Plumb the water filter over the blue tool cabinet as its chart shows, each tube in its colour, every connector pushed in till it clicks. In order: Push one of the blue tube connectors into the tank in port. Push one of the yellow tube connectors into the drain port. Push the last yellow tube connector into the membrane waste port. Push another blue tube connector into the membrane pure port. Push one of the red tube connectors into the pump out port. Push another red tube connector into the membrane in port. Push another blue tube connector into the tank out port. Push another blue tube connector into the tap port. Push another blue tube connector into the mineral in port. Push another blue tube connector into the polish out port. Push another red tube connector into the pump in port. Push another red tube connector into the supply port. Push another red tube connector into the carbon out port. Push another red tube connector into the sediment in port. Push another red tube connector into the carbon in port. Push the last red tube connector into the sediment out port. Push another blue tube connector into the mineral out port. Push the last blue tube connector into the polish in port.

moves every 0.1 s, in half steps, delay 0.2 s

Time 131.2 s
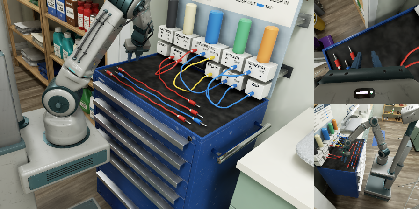C530 R476632575478587545590500544029e479540471

R456504479500466502500
R467504485500474500500
R477502490500484500500
R490502497500492500500
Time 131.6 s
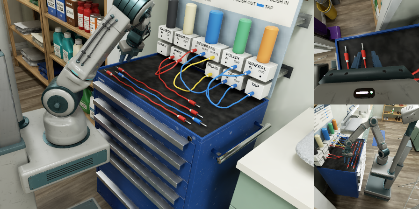C530 R467633570468587538576500565029e484543469

hold
hold
hold
R498510500
R498522500500498500500
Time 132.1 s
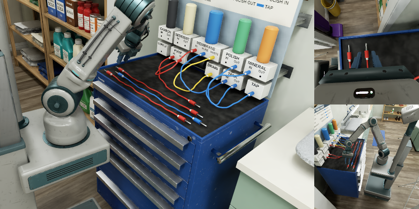C530 R466633570467587537575500567029e484544469

R498534500
R498540500
R498538498
R500530500
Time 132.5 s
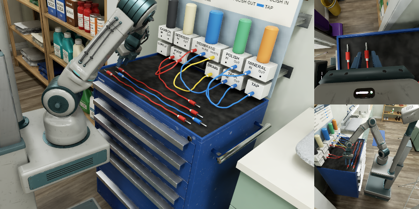C530 R466640570466587537574500567029e487546472

R500520500
R500512500
R500506498
hold
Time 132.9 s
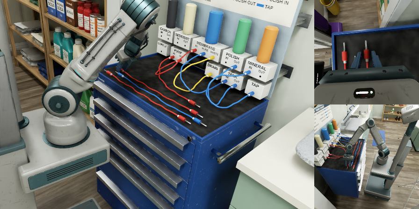C530 R466644570466587537574500567029e489547474

hold
hold
R500502500500500500471
hold
hold
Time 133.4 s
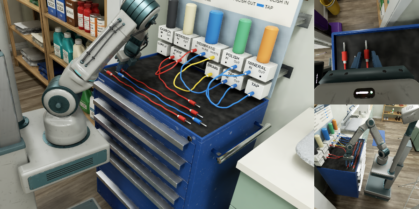C530 R466644570466586537574500567015e489547473

hold
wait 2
R500494500
R500486502
R504472506500508500500
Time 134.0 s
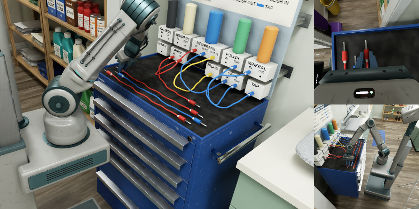C530 R466644570466587537574500567014e489547473

R509464509500516500500
R515464515500526500500
R522468522500532500500
R524472526500536500500
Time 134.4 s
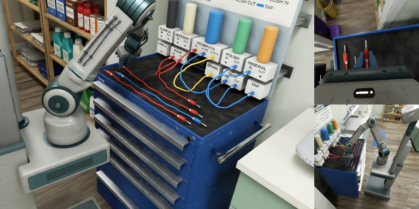C530 R468636573472587541583500556014e483543472

R524478528500540500500
R524484530500540500500
R529490532500540500500
R531496534500540500500
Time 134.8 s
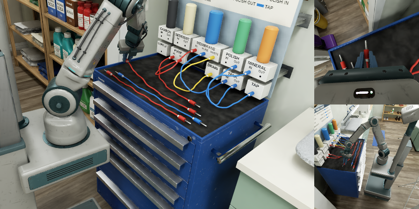C530 R473632579484587547595501531014e474538475

R531500534500540500500
R529500534500538498500
R529498534502538498500
R529498534502540500500
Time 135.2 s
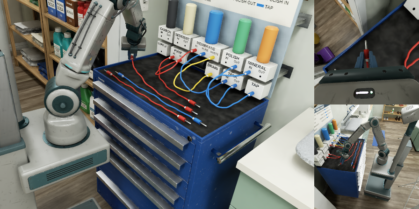C530 R479632585496587550600501507014e467536482

R531500534500540500500
R529500536500540500500
R529500536500540498500
R529500536500540498500
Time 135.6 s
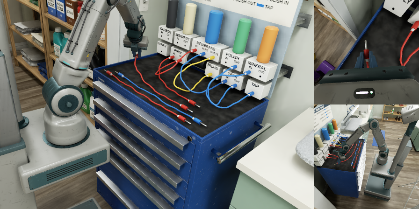C530 R485632592510586549598501478014e460535491

R531500536500540500500
R531502536500540500500
R531504536500540500500
R529508538500538498500
